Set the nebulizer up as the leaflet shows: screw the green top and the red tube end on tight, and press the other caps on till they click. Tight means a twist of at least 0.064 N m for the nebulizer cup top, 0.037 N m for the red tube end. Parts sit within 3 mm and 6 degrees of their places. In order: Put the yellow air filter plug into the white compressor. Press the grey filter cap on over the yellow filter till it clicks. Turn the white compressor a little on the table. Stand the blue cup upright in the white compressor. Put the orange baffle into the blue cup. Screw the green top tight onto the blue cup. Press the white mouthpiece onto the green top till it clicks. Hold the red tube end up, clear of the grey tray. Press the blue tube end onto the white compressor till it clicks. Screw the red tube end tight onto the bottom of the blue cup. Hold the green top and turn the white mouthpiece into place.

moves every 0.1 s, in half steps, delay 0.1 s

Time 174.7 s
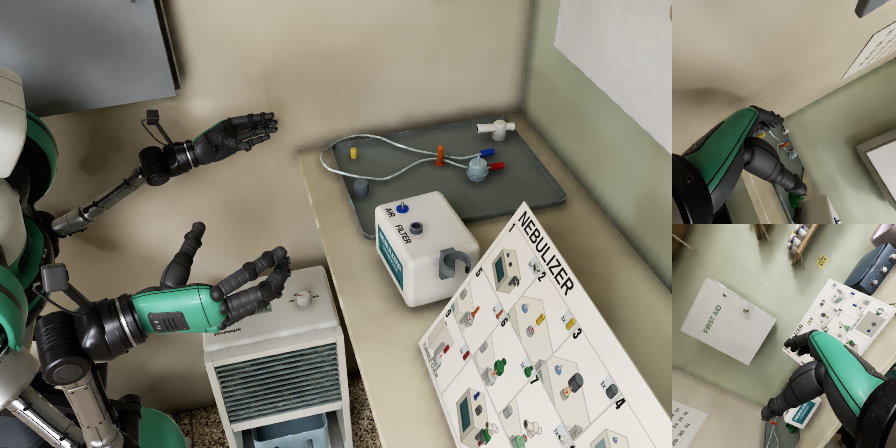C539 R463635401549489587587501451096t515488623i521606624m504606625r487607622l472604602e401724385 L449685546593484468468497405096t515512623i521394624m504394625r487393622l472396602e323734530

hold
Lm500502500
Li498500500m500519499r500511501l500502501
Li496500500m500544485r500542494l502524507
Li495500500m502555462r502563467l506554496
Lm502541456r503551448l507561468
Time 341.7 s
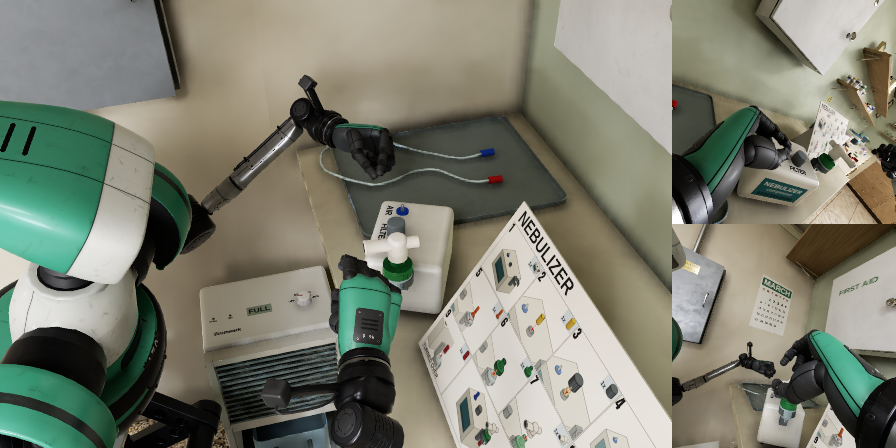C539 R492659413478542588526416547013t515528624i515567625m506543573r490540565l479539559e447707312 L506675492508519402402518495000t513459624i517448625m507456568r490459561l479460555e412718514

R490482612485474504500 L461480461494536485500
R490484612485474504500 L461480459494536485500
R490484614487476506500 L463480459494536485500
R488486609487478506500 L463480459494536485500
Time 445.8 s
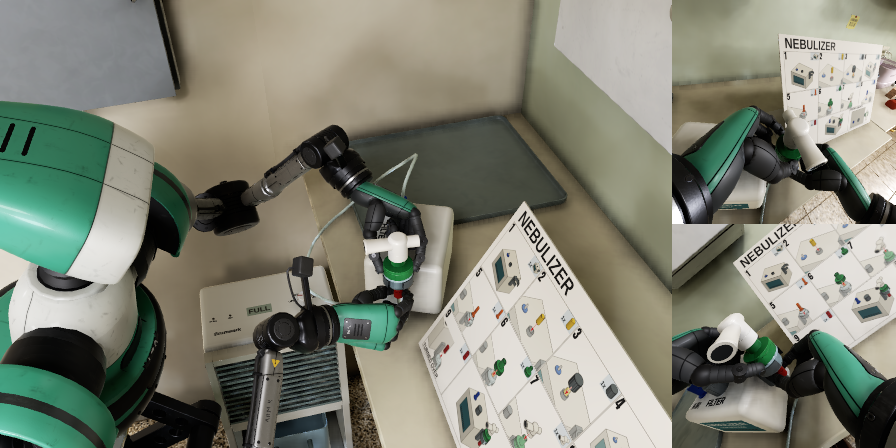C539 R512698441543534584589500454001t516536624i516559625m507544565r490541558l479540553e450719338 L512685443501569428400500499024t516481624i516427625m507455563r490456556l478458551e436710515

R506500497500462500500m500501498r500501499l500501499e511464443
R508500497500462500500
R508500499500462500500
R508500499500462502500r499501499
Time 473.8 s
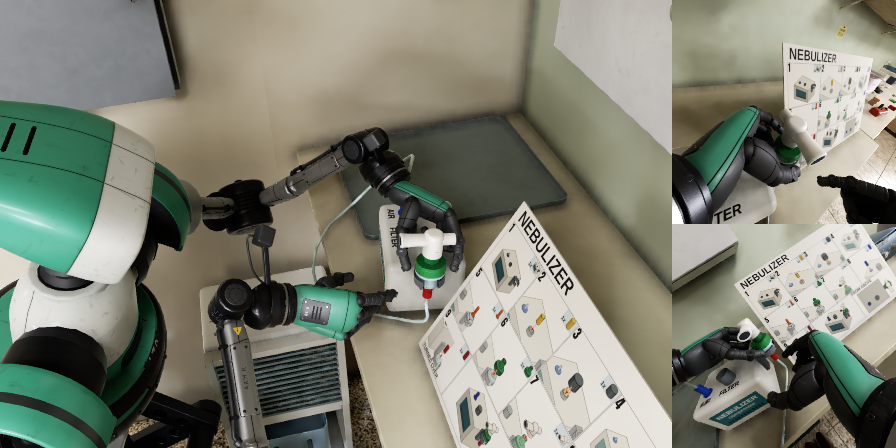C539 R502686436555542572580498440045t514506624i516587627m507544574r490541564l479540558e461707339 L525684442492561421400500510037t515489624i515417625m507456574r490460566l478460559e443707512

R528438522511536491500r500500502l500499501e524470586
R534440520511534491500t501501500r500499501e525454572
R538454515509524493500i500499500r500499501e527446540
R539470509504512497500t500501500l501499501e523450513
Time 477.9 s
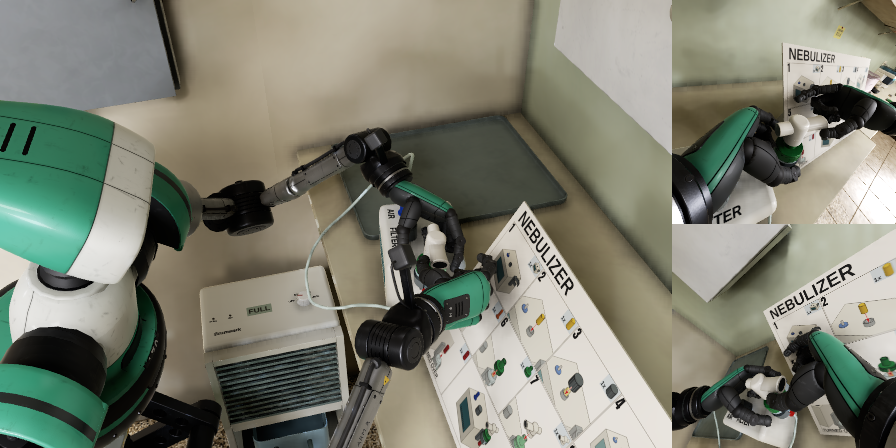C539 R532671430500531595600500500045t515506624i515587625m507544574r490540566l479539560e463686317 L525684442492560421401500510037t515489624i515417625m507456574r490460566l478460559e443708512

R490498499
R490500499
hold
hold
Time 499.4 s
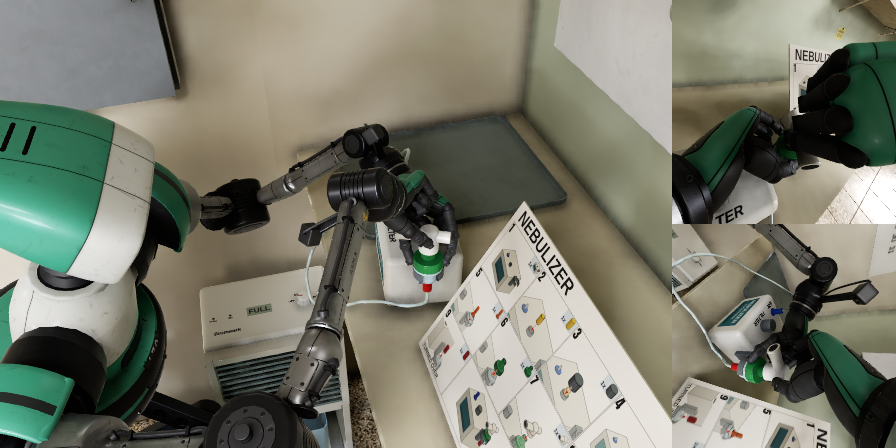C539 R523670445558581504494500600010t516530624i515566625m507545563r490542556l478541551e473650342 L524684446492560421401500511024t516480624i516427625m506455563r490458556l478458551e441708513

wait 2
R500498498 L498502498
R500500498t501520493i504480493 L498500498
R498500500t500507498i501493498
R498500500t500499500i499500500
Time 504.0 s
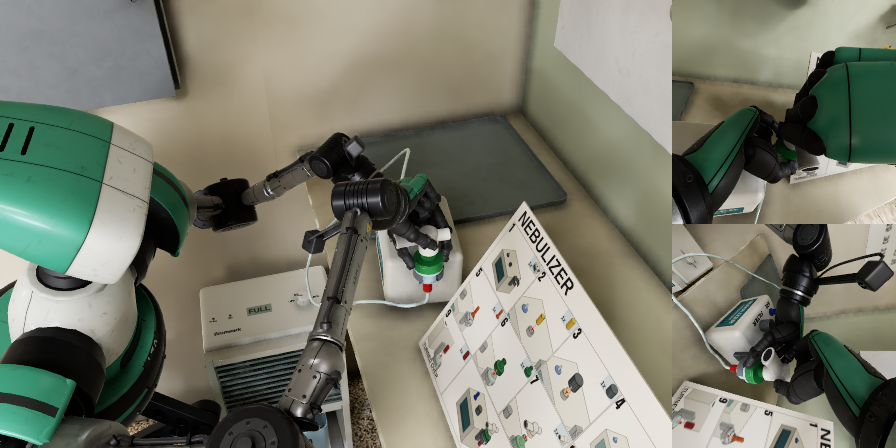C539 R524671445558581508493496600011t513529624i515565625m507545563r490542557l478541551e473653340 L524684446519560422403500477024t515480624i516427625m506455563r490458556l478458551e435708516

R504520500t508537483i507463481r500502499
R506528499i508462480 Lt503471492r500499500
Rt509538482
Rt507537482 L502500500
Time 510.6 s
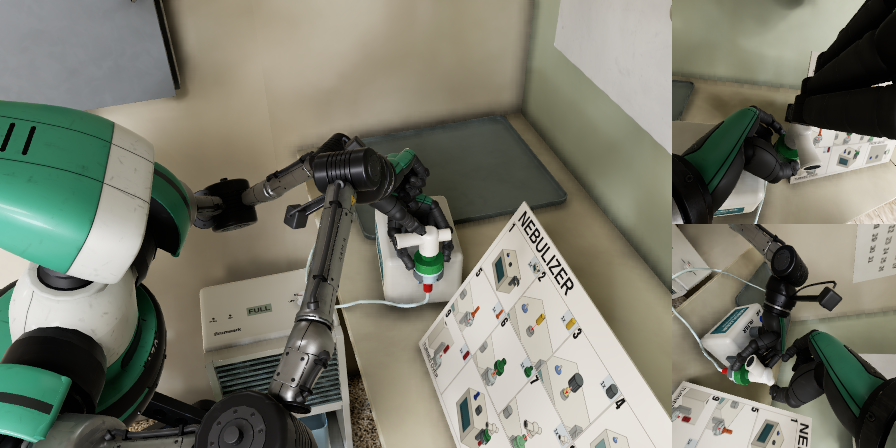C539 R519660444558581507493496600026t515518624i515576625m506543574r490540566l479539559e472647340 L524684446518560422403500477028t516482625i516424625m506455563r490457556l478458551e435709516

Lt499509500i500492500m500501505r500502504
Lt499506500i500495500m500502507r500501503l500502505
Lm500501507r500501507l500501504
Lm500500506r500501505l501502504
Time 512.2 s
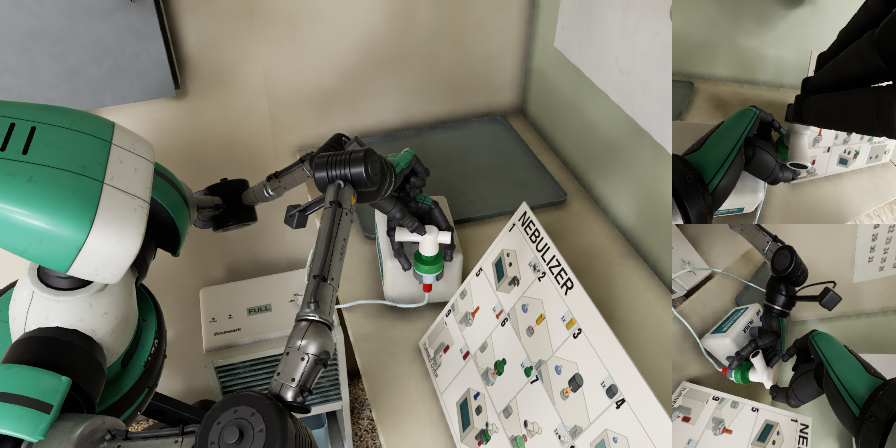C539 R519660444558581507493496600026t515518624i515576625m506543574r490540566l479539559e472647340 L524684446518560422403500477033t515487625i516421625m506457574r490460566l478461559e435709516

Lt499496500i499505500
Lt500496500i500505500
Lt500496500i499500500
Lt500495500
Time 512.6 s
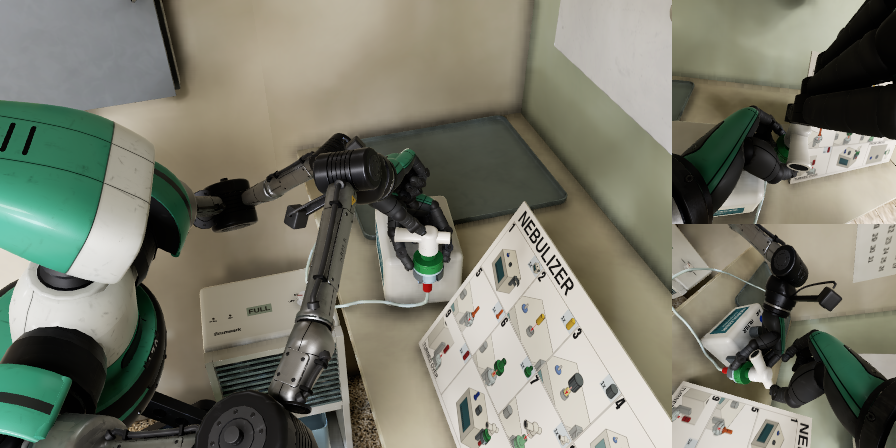C539 R519660444558581507493496600026t515518624i515576625m506543574r490540566l479539559e472647340 L524684446519560422403500477027t515483625i515425626m506457574r490460566l478461559e435709516

Lt500494499i500508499
Lt501481496i503522495m500500498r500500498l501500498
Lt503470491i505534489m500500497r500500497
Lt503466489i505535487m500500497l501500497
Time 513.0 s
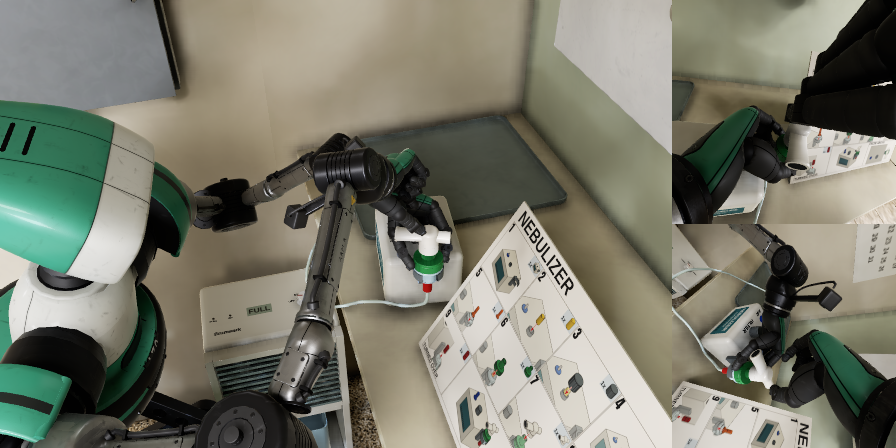C539 R519660444558581507493496600026t515518624i515576625m506543574r490540566l479539559e472647340 L524684446518560422403500477024t515481624i515427625m506457573r490460565l479461558e435709516

R502504502500508500500 L500500500500504500500t503465488i504536486m500500497r500500497
R505514505498518500500 L502500500500512500500m500500497r500500497l500500498
R507522509496528500500e496478516 L502498500500514500500i501536486m500500497r500500497l500500498
R511526509496534500500 Lt504466489m500500497r500500497l500500498
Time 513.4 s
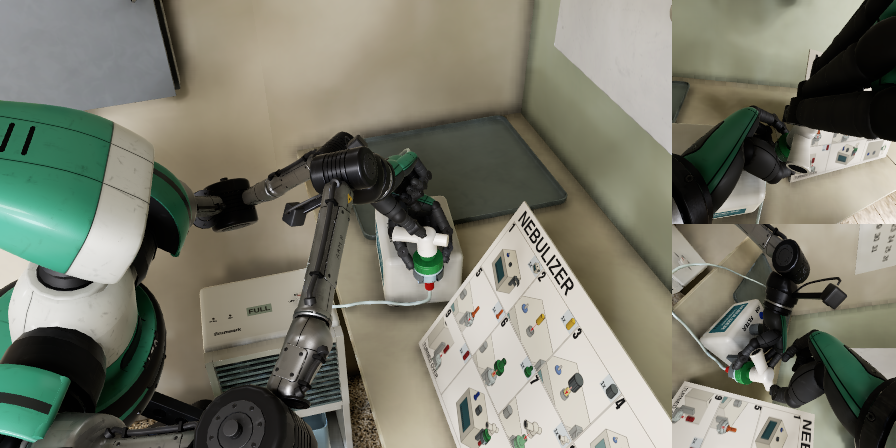C539 R520662444558581502501497600026t515518624i515576625m506543574r490540566l479539559e472647341 L524684446514560421402499482023t514480624i522428626m506456569r490460561l479461556e435708516

R513526508496534498500 Lt507465489m500500497l500499498
R513524506496526498500 L500500498i504535487m500500497r500499497l500499498
R510524503498516500500
R510524499 Lm500499498l500499498
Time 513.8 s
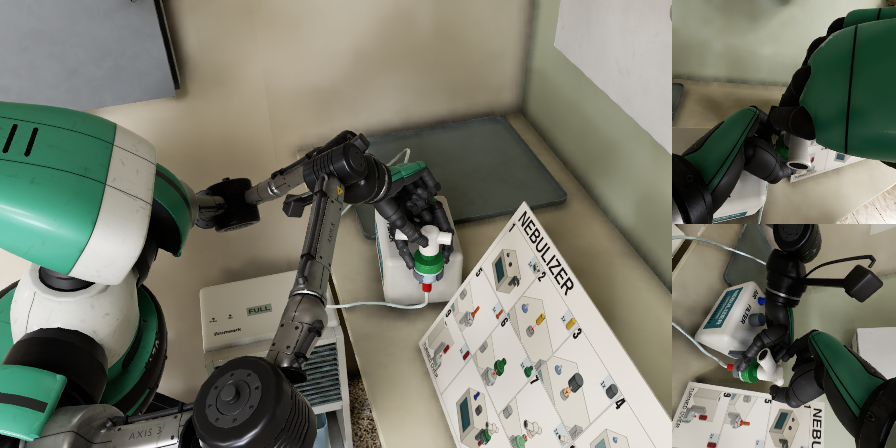C539 R523668445558581487522500597026t515518624i515576625m506543574r490540566l479539559e472643346 L524684446513560421401500484023t516481624i514428625m506456565r490460558l479460553e436708516

R508520497500502500500 Lt503465488m500499498r499499499
hold
R500502500
Lr500498499
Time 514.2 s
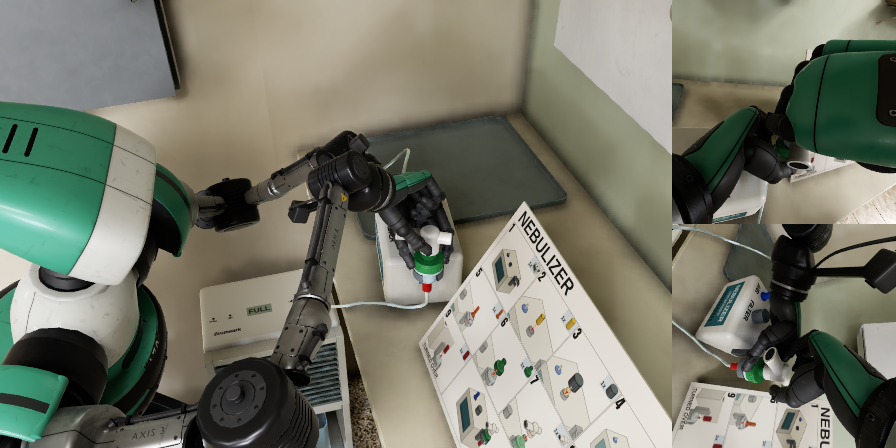C539 R524671445557581486524500597026t515518624i515576625m506543574r490540566l479539559e472644347 L524684445513560421401500484024t516481624i514428625m506455563r490459557l478459551e436708516

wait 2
Rt500505500i500495500
hold
Rt500505500i500494500
Rt500504500i500494500
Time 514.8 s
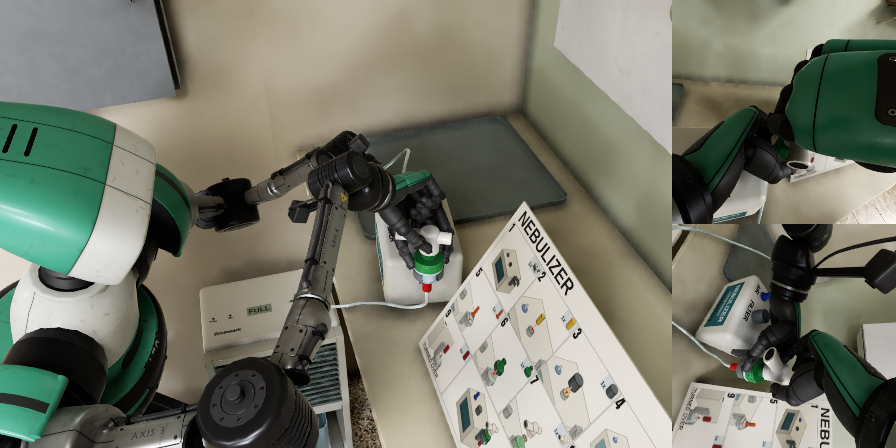C539 R524671445557581486524500597020t515522624i515572626m506543574r490540566l479539559e472645347 L524684446513560421401500484024t516480624i514427625m506455563r490457556l478459551e436708516

Rt500504500i500494500
Rt500504500i500494500 Lt502465488
Rt500504500i500494500
Rt500505499i500494498
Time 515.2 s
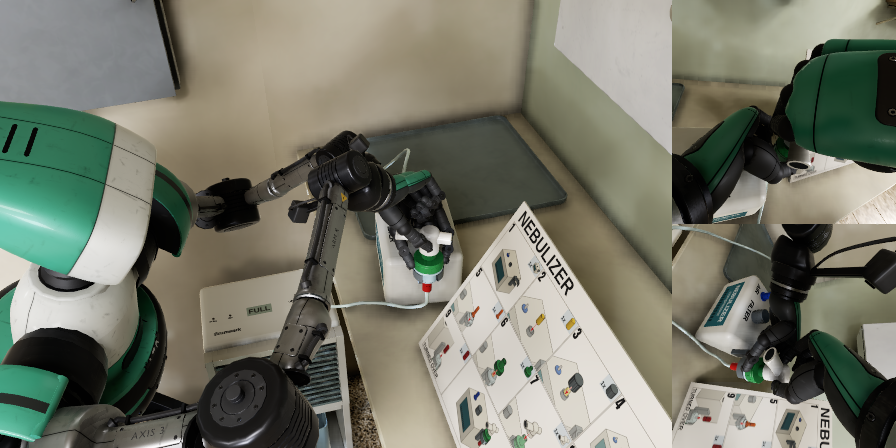C539 R524671445557581486524500597015t515525625i515567626m506543574r490540566l479539559e472645347 L524684445513560421401500484024t516480624i514427625m506455563r490457556l478459551e436708516

Rt501517495i502483494m500500498r500500498l500500498
Rt503528490i505473489m500500497r500500497
R500500500t503530488i506470487m500500497l501500497
R500502500t503530489i505469487m500500497r500500497
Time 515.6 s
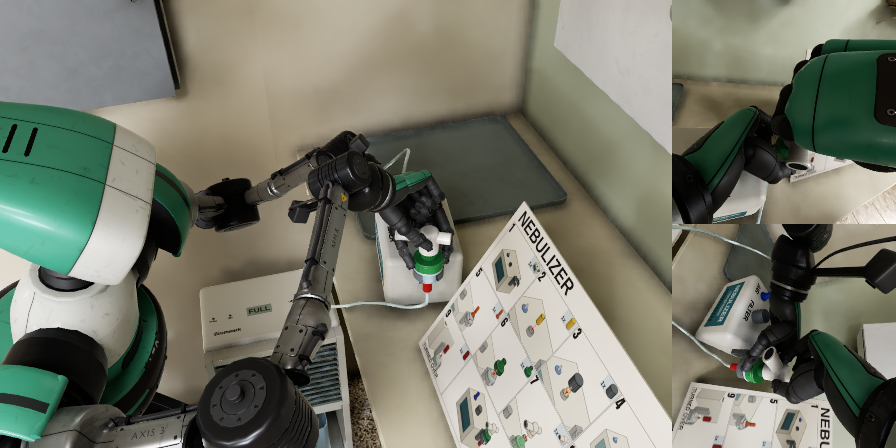C539 R524671445557581486524500597012t515527624i516565625m506544573r490540564l478539558e472645347 L524684445513560421401500484024t515480624i514427625m506455563r490457556l478459551e436708516

R498506498500494500500m500500497r500500497l501501498
R498504498500482500500t502526490i505473489m500500497l501501498
R500504496500472500500t502529489i505471488m500500497r500500497l500500498 L500500500
R500504496500466500500t503530489i506470487m500500497l500500498
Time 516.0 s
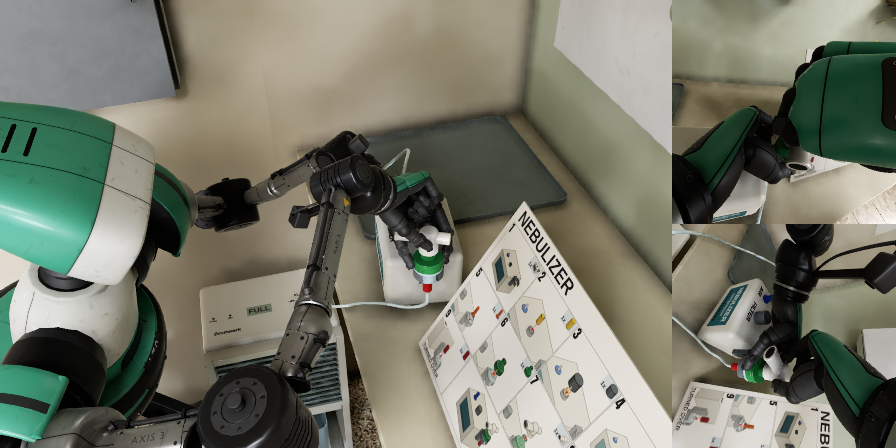C539 R524671445558581491516500599011t516528624i515565625m506544568r490540560l479540555e472646346 L524684445513560421401500483024t515480624i514427625m506455563r490457556l478459551e436708516

R500504496500464502500t502529489m500500497r500501497l500500498
R500504498500466502500i505469486m500500497l500501498e502520484
R500504498500466500500
R500504498500466500500t500529489m500501498r499501499l500501499
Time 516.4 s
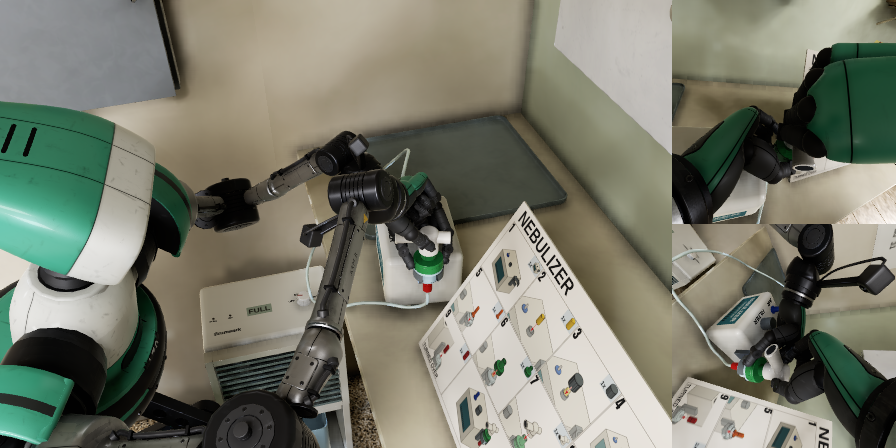C539 R524671445559581504493500600011t517528624i515565625m506544565r490541557l479541552e473650342 L524684445513560421401500483024t515480624i514427625m506455563r490457556l478459551e436708516

R500504498502472500500
R500504500502484502500
R500504500r500501499l500501499
Lt502465488
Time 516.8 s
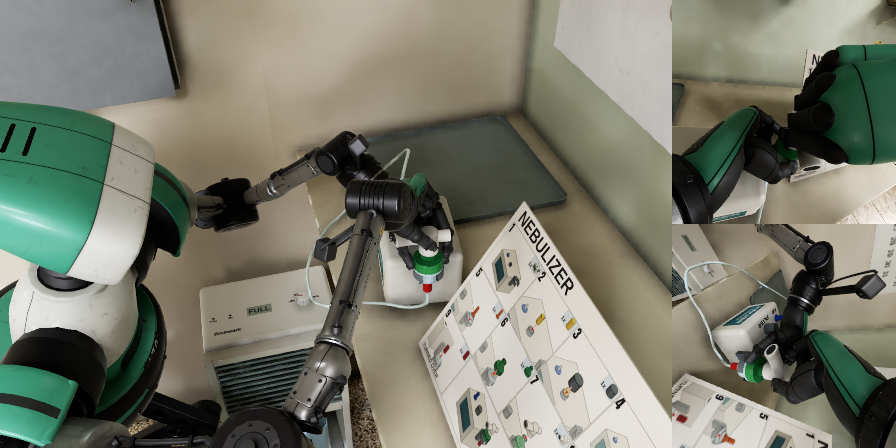C539 R524671445558581513478499598011t517528624i515565625m506545563r490542557l478541552e474654340 L524684445513560421401500483024t515480624i514427625m506455563r490457556l478459551e436708516

hold
hold
R500504500500492500500
R500504500500486500500
R500504500500488500500
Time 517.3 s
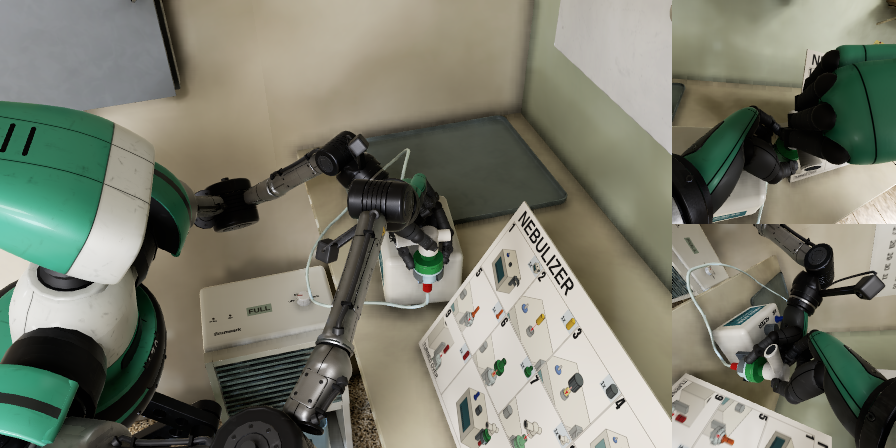C539 R524671445557581514477500597011t517528624i515565625m506545563r490542556l478542551e474654341 L524684445513560421401500483024t515480624i514427625m506455563r490457556l478459551e436708516

hold
R500502500
R500500500t499522493i504476491r500501500
Rt499508498i501491498
Rt500499500i500501500r500499500
Rt500499500i500501500r500499500
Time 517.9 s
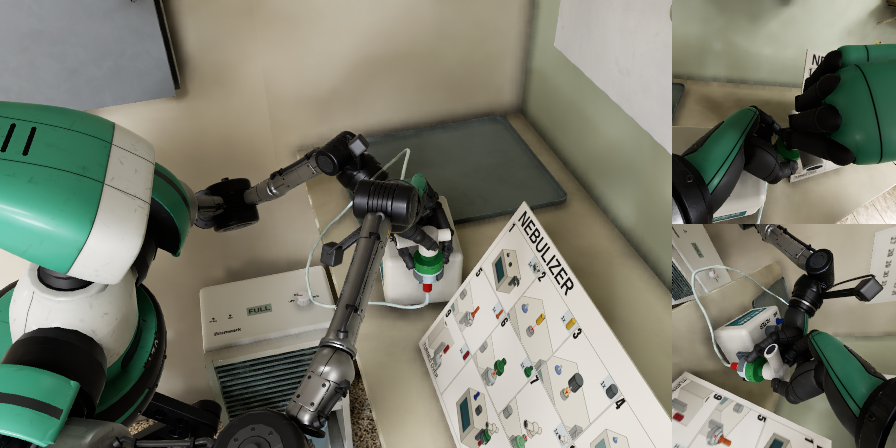C539 R524671445557581517472500596012t517528624i515565626m506545563r490543556l478542551e474655341 L524684445513560421401500483024t515480624i514427625m506455563r490457556l478459551e436708516

Rt500498500i501501500
Rt500498500i501501500
Rt499495500i500505500m500500502r500500501l500499501
Rt499492500i500508499m500499506r500498503
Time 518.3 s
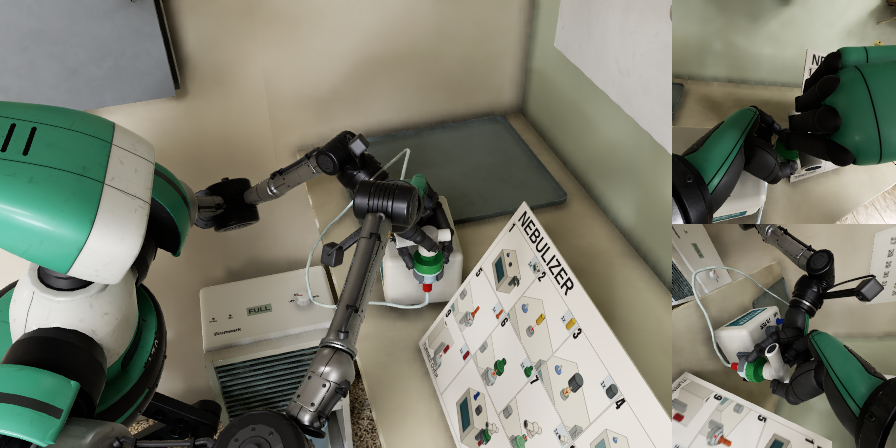C539 R524671445557581517472500596015t517526624i515568626m506545563r490542556l478542551e474655341 L524684445513560421401500483024t514480624i515427625m506455563r490457556l478459551e436708516

Rt498494500m500500506r500499506l500499504
Rm500500506r500499504l501498506
Ri500501500m500500505r500500503
Rm500499504r500500502l500500503
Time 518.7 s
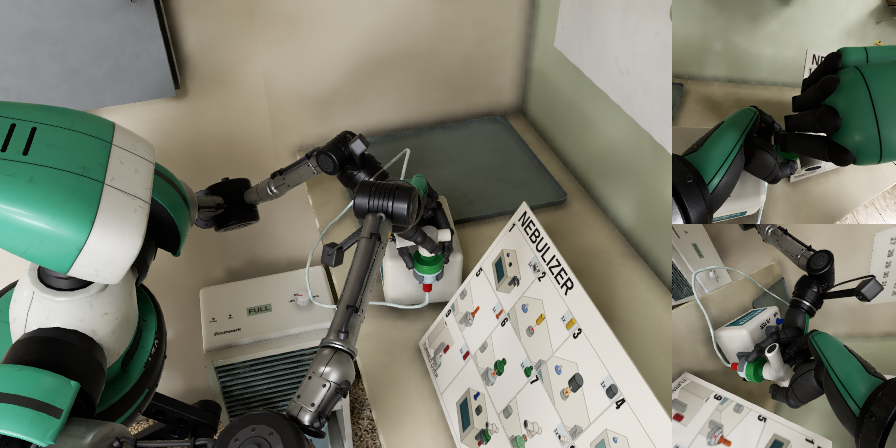C539 R524671445557581517472500596026t516519624i515576625m506544569r490540561l478540555e474655341 L524684445513560421401500484024t514480624i515427625m506455563r490457556l478459551e436708516

Rr500500502l500500502
Rm500500502r500500502
Rm500500501r500500502
Rr500500502l501500501
Rr500500502
Lt502473493i504528492
Rl500499500 Lt500491498i501510498
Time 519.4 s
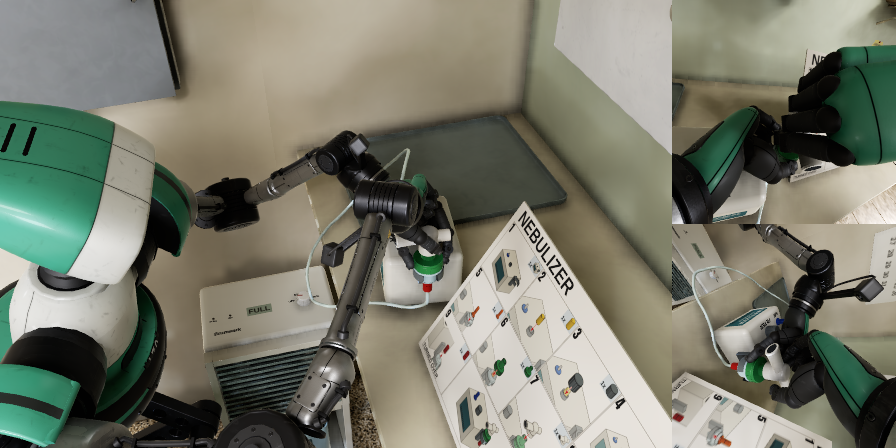C539 R524671445557581517472500596026t515518624i515576625m506543574r490540566l479540559e474655341 L524684445513560421401500484024t514480624i515427625m506455563r490457556l478459551e436708516

Lt500501500i500499500
Lt500501500i500499500
Lt500501500i500498500
Lt500501500i500498500
Lt500506500i500495500m500500502r500501501l500501501
Lt500510500i500491500m500501506r500501502l500501504
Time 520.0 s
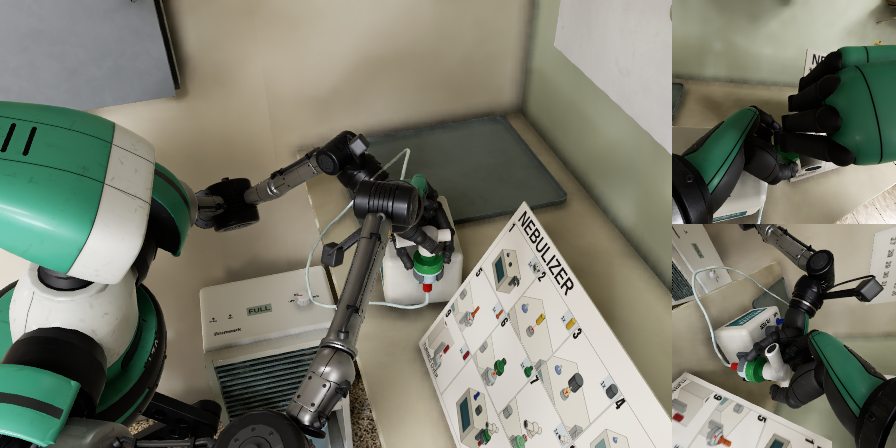C539 R524671445557581517472500596026t515518624i515576625m506543574r490540566l479539559e474655341 L524684446513560421401500484028t514483624i515424625m506455563r490457556l478459551e436708516

Lt500507500i500494500m500500506r500502506l500501503
Lt501502500m500500506r500501504l501501506
Lm500500506r500503504
Lr500502503l501501504
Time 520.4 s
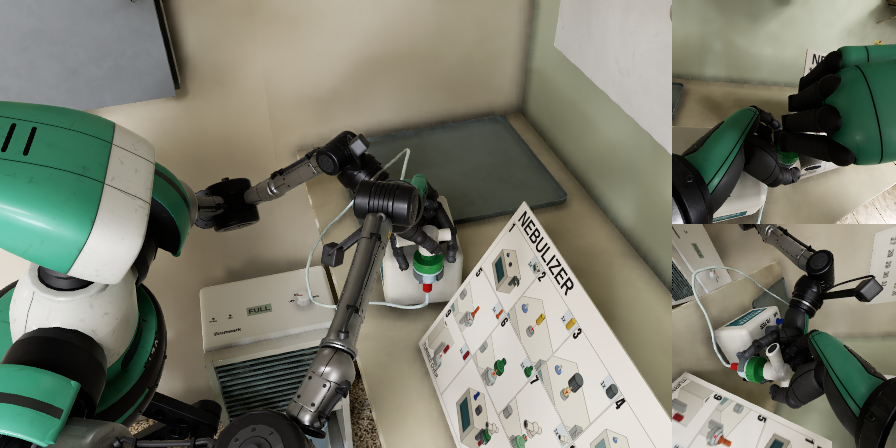C539 R524671445557581517472500596026t515518624i515576625m506543574r490540566l479539559e474655341 L524685445513560421401500484040t514491624i515417626m506456569r490459561l478460555e436708516

Lr500501503l500500502
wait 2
Lr500499501
Lr500499501
Lr500499501
Lr500500501
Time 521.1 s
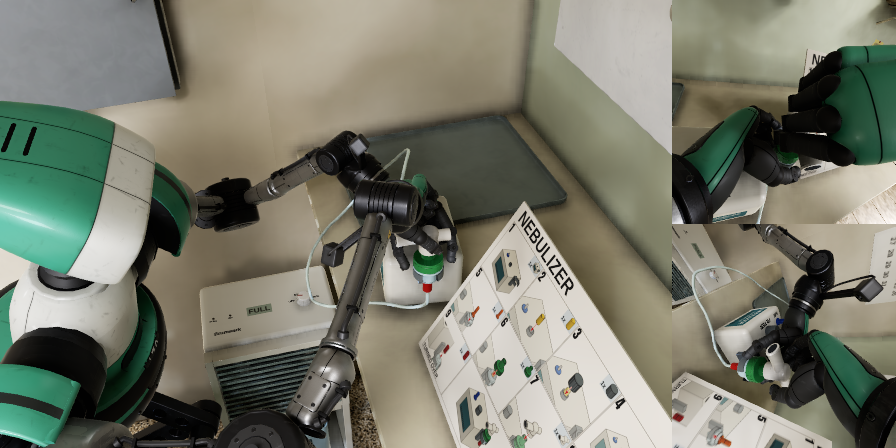C539 R524671445557581517472500596026t515518624i515576625m506543574r490540566l479539559e474655341 L524684445513560421401500484039t515490624i515417625m506456574r490460565l478461559e436708516

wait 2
R492482499
R483466494
R480456485
R481456473e491472479 L498496502
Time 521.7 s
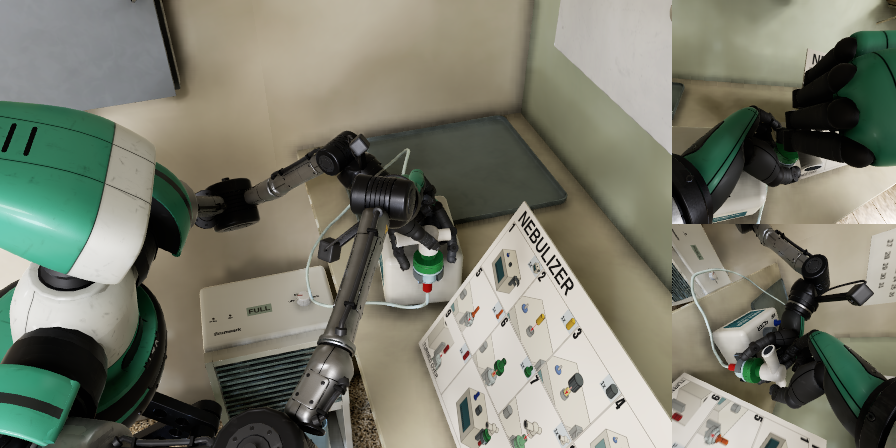C539 R523669445557581517471499596026t515518624i515576625m506543574r490540566l479539559e474654340 L524685445513560421401500484039t515490624i515417625m506456574r490460566l478461559e436708516

R483452458e488476466 L496486514
R485450442 L495470528
R484452436 L494458533
R486452438 L495446538
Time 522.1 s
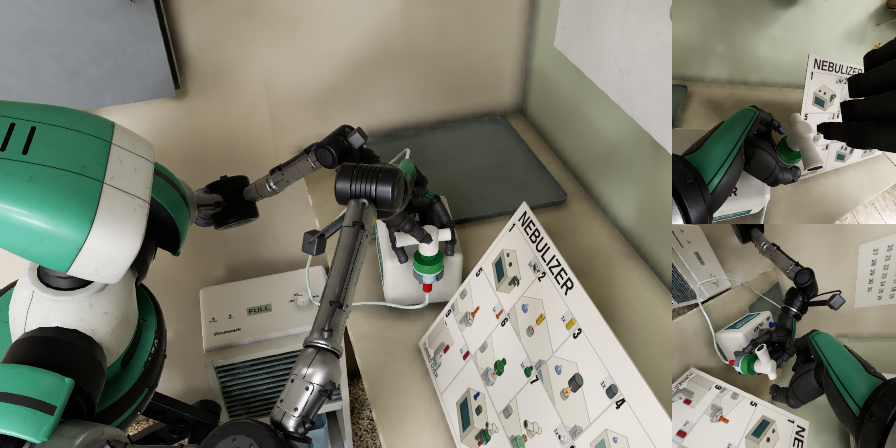C539 R519658436557581517472499596026t515518624i515576625m506543574r490540566l479539559e471650334 L523682448513560421401500483039t515490624i515417625m506456574r490460566l478461559e436707517

R488460448 L495440540
R491470463 L493438539
R495484479 L494444533
L495454528
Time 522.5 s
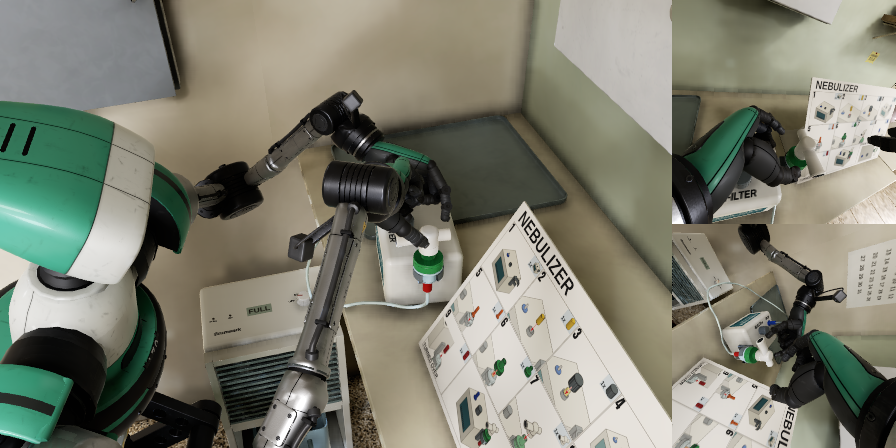C539 R516650425557581518471499596026t515518624i515576625m506543574r490540566l479539559e469648326 L522670456513560421401500483039t515490624i515417625m506456574r490460566l478461559e438701520

L498474516
L499490506
hold
hold
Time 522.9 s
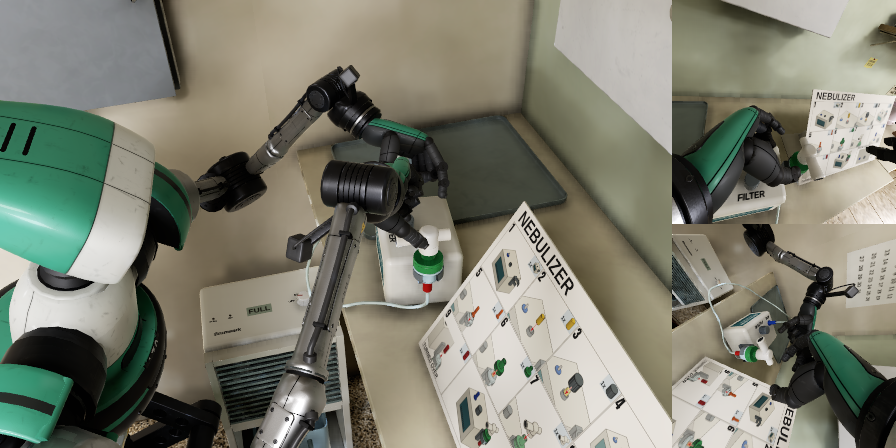C539 R516650424556581517471499596026t515518624i515576625m506543574r490540566l479539559e468648326 L522664460513560421401500484039t515490624i515417625m506456574r490460566l478461559e439698521

hold
hold
hold
hold
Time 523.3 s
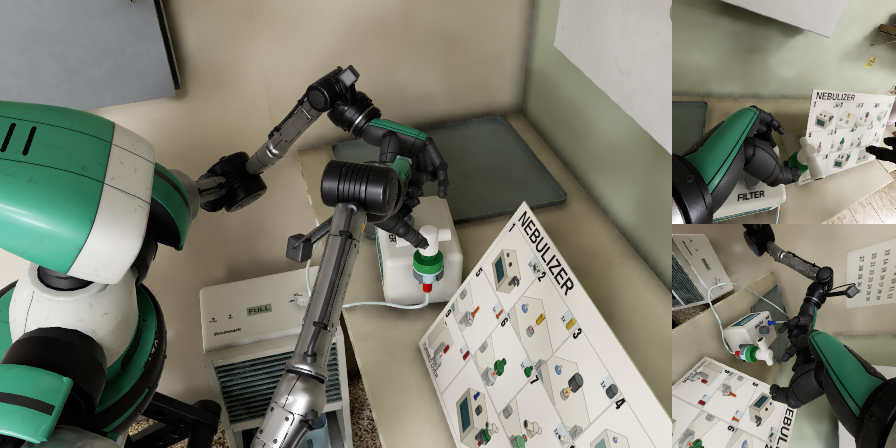C539 R516649424556581517472499596026t515518624i515576625m506543574r490540566l479539559e468648326 L522664460513560421401500484039t515490624i515417625m506456574r490460566l478461559e439698521

hold
hold
hold
hold
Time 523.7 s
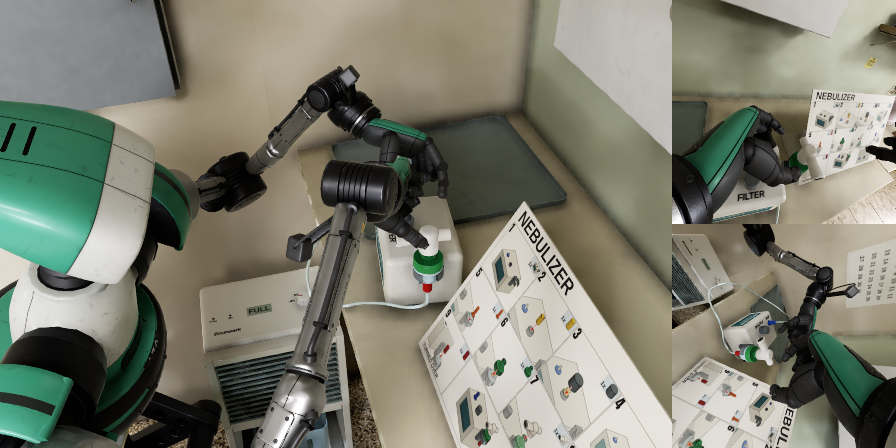C539 R516649424556581517472499596026t515518624i515576625m506543574r490540566l479539559e468648326 L522664460513560421401500484039t515490624i515417625m506456574r490460566l478461559e439698521

done
